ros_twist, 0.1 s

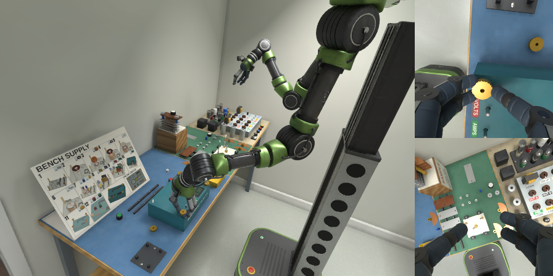R 534 -266 1243, 37 -4 -93, -26 -96 -6, 42, tips 0 -30 145, 12 29 147, -12 29 146. L 438 491 900, -3 0 -100, 100 0 -3, 16, tips 0 17 145, 12 -17 147, -12 -16 147. Base. Camera 123 1056 1556, 35 -82 -46, -90 -44 9

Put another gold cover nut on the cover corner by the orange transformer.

right_twist: {linear: {x: 0.000, y: 0.000, z: 0.000}, angular: {x: 0.00, y: 0.00, z: 0.00}}
right_gripper: {position: 0.042}
right_thumb: {thumb_x: 0.000, thumb_y: 0.000, thumb_z: 0.000}
right_index: {index_x: 0.000, index_y: 0.000, index_z: 0.000}
right_middle: {middle_x: 0.000, middle_y: 0.000, middle_z: 0.000}
left_twist: {linear: {x: -0.003, y: 0.001, z: -0.008}, angular: {x: 0.00, y: 0.00, z: 0.00}}
left_gripper: {position: 0.002}
left_thumb: {thumb_x: 0.000, thumb_y: 0.000, thumb_z: 0.000}
left_index: {index_x: 0.000, index_y: 0.000, index_z: 0.000}
left_middle: {middle_x: 0.000, middle_y: 0.000, middle_z: 0.000}
cmd_vel: {linear: {x: 0.000, y: 0.000}, angular: {z: 0.00}}
